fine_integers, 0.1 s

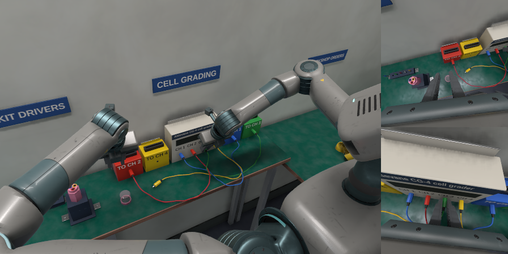R 643 -14 51, 51 0 -86, 0 -100 0, 13. L 557 375 210, 46 -5 -88, -10 -99 0, 29. Camera -83 455 820, 70 -38 -61, -46 -89 3
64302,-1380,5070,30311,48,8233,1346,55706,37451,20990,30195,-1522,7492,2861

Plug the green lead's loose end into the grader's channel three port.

64059,-1309,5072,30306,53,8211,2946,55683,37453,20990,30196,-1522,7491,2861
